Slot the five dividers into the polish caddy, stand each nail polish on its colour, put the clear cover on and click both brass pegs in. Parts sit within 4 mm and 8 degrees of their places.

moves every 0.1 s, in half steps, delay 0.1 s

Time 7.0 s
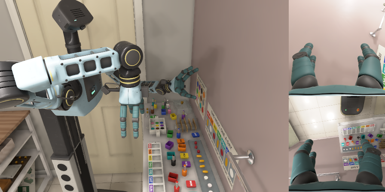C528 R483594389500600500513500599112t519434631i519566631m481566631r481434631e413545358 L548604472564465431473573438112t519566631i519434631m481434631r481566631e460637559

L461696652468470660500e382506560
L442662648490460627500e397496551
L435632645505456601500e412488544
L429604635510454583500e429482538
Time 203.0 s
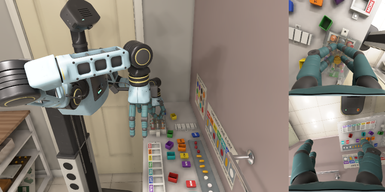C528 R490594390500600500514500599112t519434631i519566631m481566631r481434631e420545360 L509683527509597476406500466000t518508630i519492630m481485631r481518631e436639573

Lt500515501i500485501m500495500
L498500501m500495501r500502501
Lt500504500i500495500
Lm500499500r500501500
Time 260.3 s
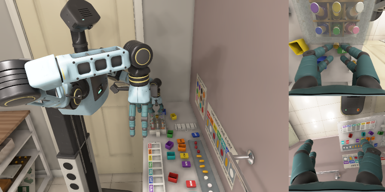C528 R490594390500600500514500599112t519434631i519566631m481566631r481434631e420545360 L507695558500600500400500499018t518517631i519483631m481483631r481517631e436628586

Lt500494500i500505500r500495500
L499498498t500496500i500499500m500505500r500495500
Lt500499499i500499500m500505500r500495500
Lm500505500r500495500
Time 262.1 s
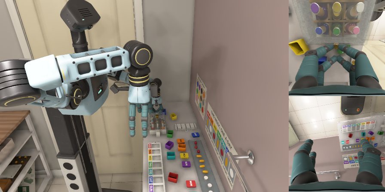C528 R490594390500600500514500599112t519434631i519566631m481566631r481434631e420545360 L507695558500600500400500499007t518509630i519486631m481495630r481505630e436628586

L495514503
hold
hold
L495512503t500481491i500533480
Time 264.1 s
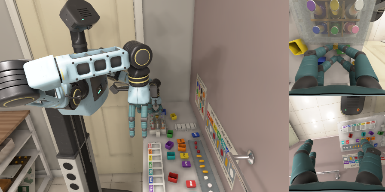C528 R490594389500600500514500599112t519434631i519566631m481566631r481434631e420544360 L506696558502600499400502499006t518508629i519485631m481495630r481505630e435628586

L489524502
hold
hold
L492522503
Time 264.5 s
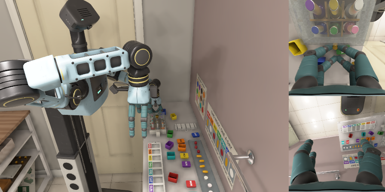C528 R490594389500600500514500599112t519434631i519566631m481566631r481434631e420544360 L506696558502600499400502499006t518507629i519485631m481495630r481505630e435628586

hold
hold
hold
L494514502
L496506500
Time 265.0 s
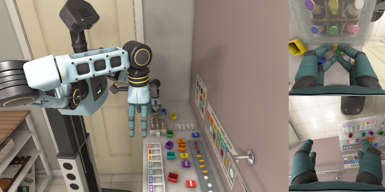C528 R490594389500600500514500599112t519434631i519566631m481566631r481434631e420544360 L506697559502600499400502499006t518507629i519484631m481495630r481505630e435628586

L497500499
L499496498
L499496498
L497496499t500481490i500534481
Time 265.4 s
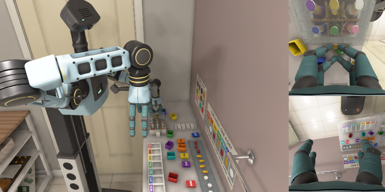C528 R490594390500600500514500599112t519434631i519566631m481566631r481434631e420545360 L506696558501600500400501499007t518508629i519485631m481495630r481505630e435628586

hold
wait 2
L497500499t500490495i500519492m500515491r500485491
Lt500501500i500501500m500501500r500501500
Lt500502500i500498500m500498500r500502500
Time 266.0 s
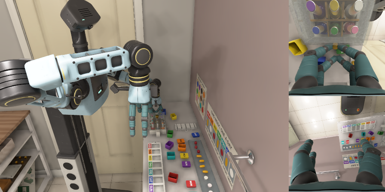C528 R490594390500600500514500599112t519434631i519566631m481566631r481434631e420545360 L506696558500600500400500499008t518508630i519484631m481495630r481505630e435628586

Lt500504500i500496500m500496500r500504500
Lt500507500i500495499m500491500r500509500
Lt500507501i500495499m500491500
Li500498499r500507500
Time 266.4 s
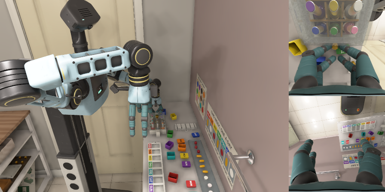C528 R490594390500600500514500599112t519434631i519566631m481566631r481434631e420545360 L506696558500600500400500499020t518515630i519479631m481487631r481513631e435628586

Li500503500m500496500
L498496501i500505500
L500494500
L502490499
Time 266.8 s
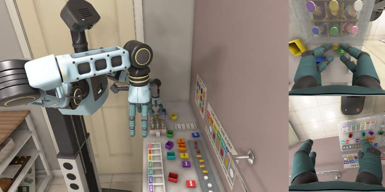C528 R490594390500600500514500599112t519434631i519566631m481566631r481434631e420545360 L506695558500600500400500499019t518517631i519481631m481484631r481517631e436628586

L502490499
L502490499
hold
hold
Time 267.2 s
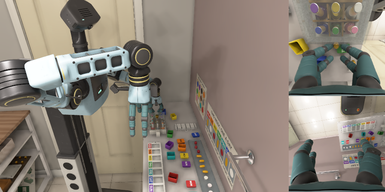C528 R490594390500600500514500599112t519434631i519566631m481566631r481434631e420545360 L507694558500600500400500499018t518517631i519482631m481483631r481517631e436628586

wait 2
Lt500496500i500504500m500504500r500496500
L497500502
Li500504500r500496500
Lt500496500i500504500m500504500r500496500
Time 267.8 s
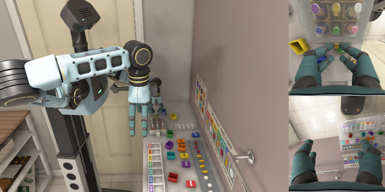C528 R490594390500600500514500599112t519434631i519566631m481566631r481434631e420545360 L507694558500600500400500499012t518514631i519485631m481486631r481514631e436627586

Lt500496500i500499500m500504500r500496500
Lr500496500
Lt501501500m500504500r500496500
Lm500504500r500496500
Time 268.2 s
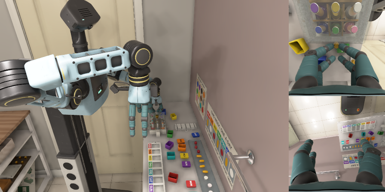C528 R490594390500600500514500599112t519434631i519566631m481566631r481434631e420545360 L506694558500600500400500499010t518511631i519485631m481490631r481510631e436627586

Lr500496500
Lt500501500m500504500r500496500
Lt500492497i500511496m500510495r500490495
Lt500484493i500523489m500521487r500479487
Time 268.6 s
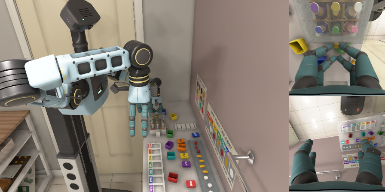C528 R490594390500600500514500599112t519434631i519566631m481566631r481434631e420545360 L507694558500600500400500499012t519513631i519485631m481493631r481507631e436627586

Lt500479489i500531482m500529479r500471479
Lt500483491i500527485m500525483r500475483
L498502501t500489494i500518490m500522486r500478486
Lt500488494i500519490m500523486r500477485
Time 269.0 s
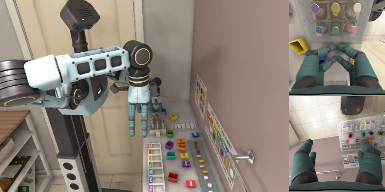C528 R490594390500600500514500599112t519434631i519566631m481566631r481434631e420544360 L506693558500600500400500499000t519506628i519492628m481495630r481505630e436627586

Lt499503504i500505500
Lt499501504
Li500505500
Lt499502503i500503501
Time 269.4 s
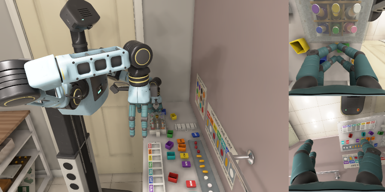C528 R490594390500600500514500599112t519434631i519566631m481566631r481434631e420544360 L506693558500600500400500499000t518507631i519494629m481495630r481505630e436627586

Lt499504503i500499502
Lt500504502i500498502
Lt501503500i500495502
Lt501501497i500497501
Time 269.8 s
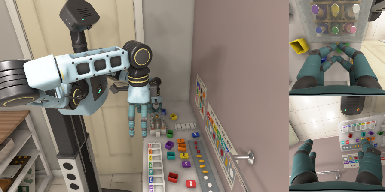C528 R490594390500600500514500599112t519434631i519566631m481566631r481434631e420544360 L506693558500600500400500499000t518510633i519493631m481495630r481505630e436627586

Lt502500496i500499500
Lt501497495
Lt501494496
Lt500492498
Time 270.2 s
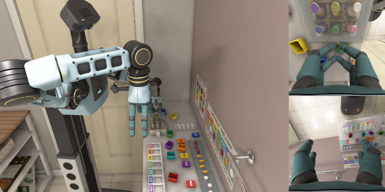C528 R490594390500600500514500599112t519434631i519566631m481566631r481434631e420544360 L506694558500600500400500499003t519510629i519491632m481495630r481505630e436627586

Lt499491500i500502499
Li500505498
Li500508497
L501496502i500510496
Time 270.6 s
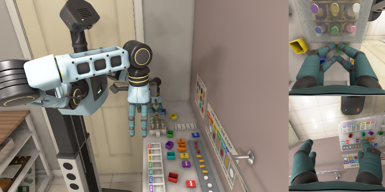C528 R490594390500600500514500599112t519434631i519566631m481566631r481434631e420544360 L506693558500600500400500499002t519507630i519489632m481495630r481505630e436627586

L497488502i500512495
L481480503i500512494
L462476500i500500501
L452480499i500499501
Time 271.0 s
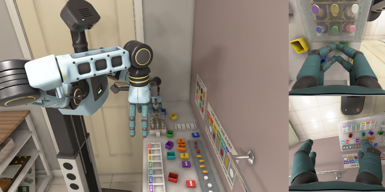C528 R490594390500600500514500599112t519434631i519566631m481566631r481434631e420544360 L505691558500600500400500499000t518505630i519493630m481495630r481505630e434626587

L452488499
L468496499
hold
hold
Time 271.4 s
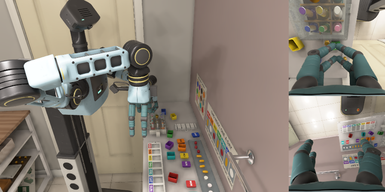C528 R490594390500600500514500599112t519434631i519566631m481566631r481434631e420544360 L498689558501600500400501499000t518504630i519490632m481495630r481505630e429623589

L498500501
hold
hold
Lt500495499m500520489r500482491
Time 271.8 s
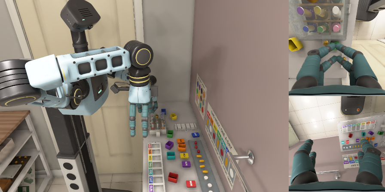C528 R490594390500600500514500599112t519434631i519566631m481566631r481434631e420544360 L498689558500600500400500499000t518504630i519490632m481495630r481505630e429623589

Lt500484497i500502501m500513497r500487496
Lt500474495i500499506m500505505r500495504
Lt500465488i500501506m500494508r500506508
Lt500469486i500505504m500489507r500507507
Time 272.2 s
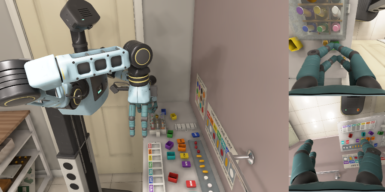C528 R490594390500600500514500599112t519434631i519566631m481566631r481434631e420544360 L498689558500600500400500499000t518496632i519485635m481494633r481506633e429623589

Lt500478487i500508501m500494504r500505504
Lt500481486i500511500m500496502r500504502
Lt500484487i500512500m500502500r500500501
Li500512500m500503500r500498500
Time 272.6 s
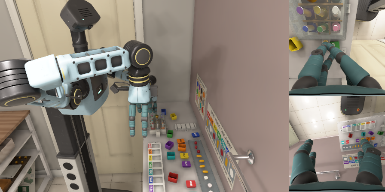C528 R490594390500600500514500599112t519434631i519566631m481566631r481434631e420545360 L498689558500600500400500499000t518480629i519469641m481486640r481513640e429623589

Lt500491492i500511500m500500501r500501500
Lt500513504i500496500m500485501r500515501
Lt500541510i500481497m500467499r500534499
Lt500568507i500468493m500457494r500542495
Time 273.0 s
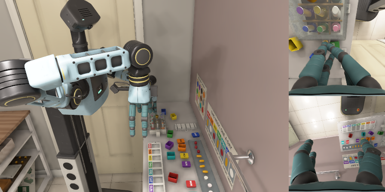C528 R490594390500600500514500599112t519434631i519566631m481566631r481434631e420544360 L498689558500600500400500499000t518483629i519470641m481484641r481515640e429623589

Lt500573498i500471493m500460491r500538492
Lt500548493i500481494m500476492r500524493
Lt500523493i500487495m500485493r500516493
Lt500508496i500490495r500509496
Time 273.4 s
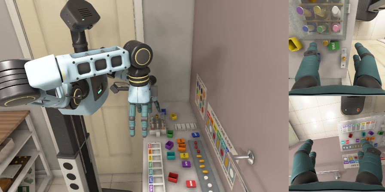C528 R490594390500600500514500599112t519434631i519566631m481566631r481434631e420544360 L498689558500600500400500499103t518559634i519439635m481441635r481558635e429623589

hold
Li500495497r500502499
Lt500500501i500495498m500499500
Lt500500501
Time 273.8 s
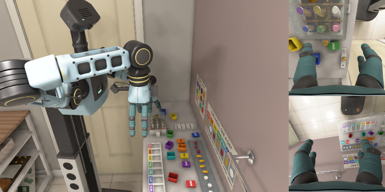C528 R490594390500600500514500599112t519434631i519566631m481566631r481434631e420544360 L498689558500600500400500499112t518567630i519430631m481434631r481566631e429623589

Lt500499501
hold
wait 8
L498500501t500488500i500519502m500512500r500488500
L498502501
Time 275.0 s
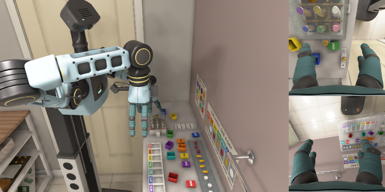C528 R490594390500600500514500599112t519434631i519566631m481566631r481434631e420544360 L498689558500600500400500499112t518565631i519427629m481434631r481566631e429623589

Lt500489500m500511500r500489500
L498502501t500490499i500508498m500510499r500489499
Lt500489499i500509499m500511499r500489499
Lt500489500i500511500m500511500r500489500
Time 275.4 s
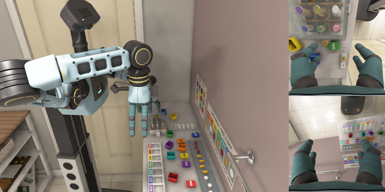C528 R490594390500600500514500599112t519434631i519566631m481566631r481434631e420545360 L498690559500600500400500499087t518550631i519446631m481449631r481551631e429623589

Lt500488500i500512500m500512500r500488500
Lt500488500i500512500m500512500r500487500
Lt500495500i500512500m500511500r500489500
Lt500495500i500510500m500505500r500495500
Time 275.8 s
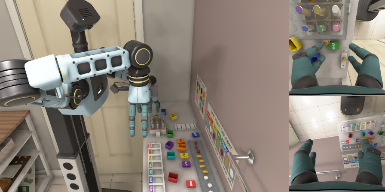C528 R490594390500600500514500599112t519434631i519566631m481566631r481434631e420545360 L498690559500600500400500499059t519535631i519460631m481462631r481537631e429623589

Li500505500m500504500r500497500
Lt500498500r500497500
Lt500494499i500509499m500511499r500489499
Lt500499500i500502500m500501500r500499500
